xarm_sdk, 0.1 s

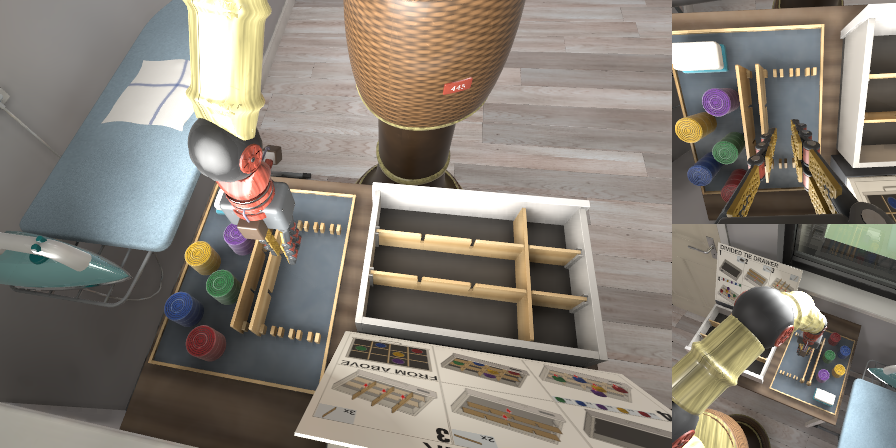R 461 -425 130, 1 1 -100, 39 92 1, 23. Camera 773 -332 728, -49 1 -87, 22 97 -11
arm.set_servo_cartesian([461.2, -424.9, 129.5, 179.5, 0.1, 157.0])
arm.set_gripper_position(148)

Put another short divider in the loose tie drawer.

arm.set_servo_cartesian([451.3, -457.9, 127.3, 180.0, 0.2, 157.0])
